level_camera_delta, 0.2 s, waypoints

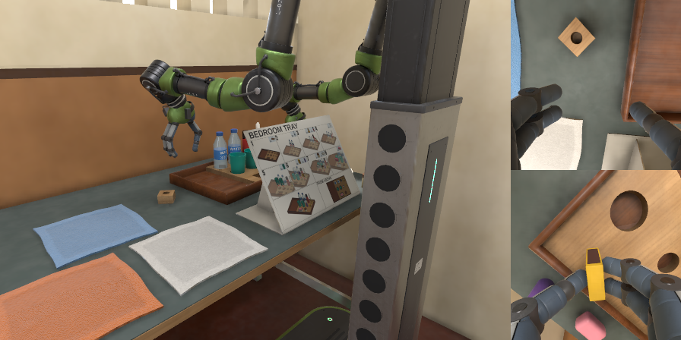R 158 349 1390, -8 100 -2, -98 -8 -20, 11, tips 0 -15 145, 12 13 146, -12 13 146. L -228 265 1027, 0 100 0, 70 0 72, 66, tips 0 42 145, 12 -41 146, -12 -41 146. Base. Camera 448, 0 31 95, 100 0 0

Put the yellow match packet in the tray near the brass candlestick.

R481503511500523500489t500506498i500495498m500495498 L500500500500500500501t500500500i500500500m500500500
